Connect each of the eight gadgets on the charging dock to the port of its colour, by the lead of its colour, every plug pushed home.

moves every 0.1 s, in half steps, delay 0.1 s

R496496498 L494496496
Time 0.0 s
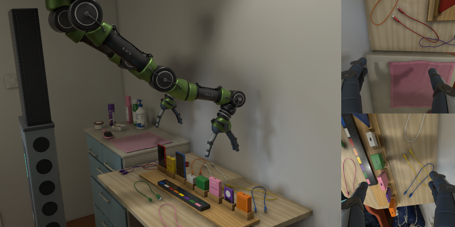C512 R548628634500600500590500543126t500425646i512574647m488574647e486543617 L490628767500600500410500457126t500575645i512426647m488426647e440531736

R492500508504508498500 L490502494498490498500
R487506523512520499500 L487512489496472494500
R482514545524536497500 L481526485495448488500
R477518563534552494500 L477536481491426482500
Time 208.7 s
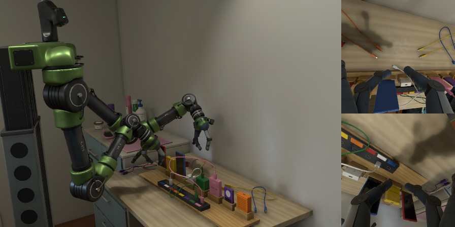C512 R473646653515593534405503532066t500479645i512604628m488521647e408640578 L536642681506600495552493415067t500521646i512397628m488478646e442615687

R499494494515518495500 L508556478536508508500
R500494502 L498534486
R498496502 L497516492508502501500
hold
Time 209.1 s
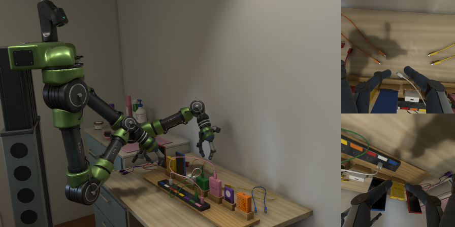C512 R473646653519590539408502540066t500479645i512604628m488521647e407640575 L537649679502599511548508413067t500521646i512397628m488478646e444614682

hold
L498498500
hold
hold
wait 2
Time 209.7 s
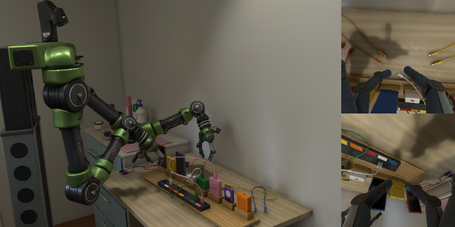C512 R473646653519590539408502540066t500479645i512604628m488521647e407640575 L537650679502599511548509413067t500521646i512397628m488478646e444614682

L498500500
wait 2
L498498500t500537500i500540518m500468501
Lt500548500i500535518m500461502
Lt500544500i500521512m500458501
Li500503503m500474498
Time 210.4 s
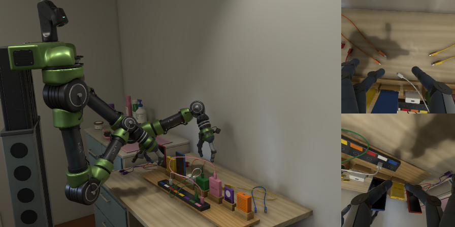C512 R473646653519590539408502540066t500479645i512604628m488521647e407640575 L537650679502599511548509413103t500557648i512427645m488449649e444615682

Lm500487498
Lt500505499m500492498
hold
hold
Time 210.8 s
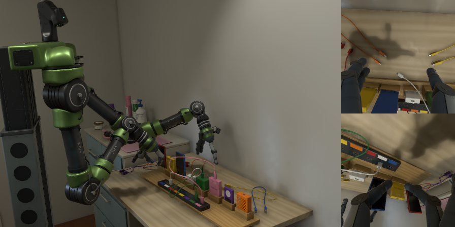C512 R473646653519590539408502540066t500479645i512604628m488521647e407640575 L537650679502599511548509413126t500574646i512426646m488428647e444614682

Lt500501499
L490508504494490501500t500492499i500509500m500509500
L476524512482476501500t500488500i500513500m500512500
L458550515468456504500t500489500i500512500m500511500
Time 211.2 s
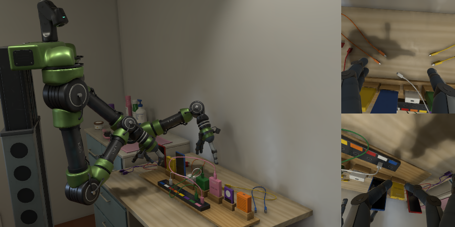C512 R473646653519590539408502540066t500479645i512604628m488521647e407640575 L536651680501600508553506415116t500568646i512435647m488435647e442616683

L441574510458436503500t500489500i500511500m500511500
R498498500 L433584489458424503500t500489500i500512500m500511500
L432578461470426503500t500489500i500512500m500511500
L444556445485440505500t500489500i500511500m500511500
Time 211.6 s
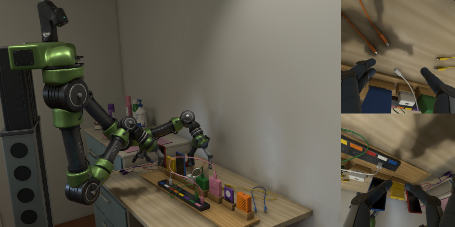C512 R473646653519590539408502540066t500479645i512604628m488521647e407640575 L525664678501599485582491443089t500554646i512449647m488448647e427627684

L460536444495460505500t500489498i500512494m500511496
L477518459499478504500t500489493i500512490m500511492
L488508478t500488488i500513485m500513486
Lt500488486i500511489m500512487
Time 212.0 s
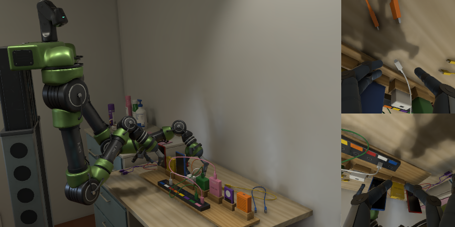C512 R473646653519590539408502540066t500479645i512604628m488521647e407640575 L520669671501598483591492459059t500540640i512465637m488463639e419631680

Lt500489490i500510494m500511492
Lt500490495i500510498m500510497
Lt500491498i500512499m500510499
Lt500489499i500506499m500506499
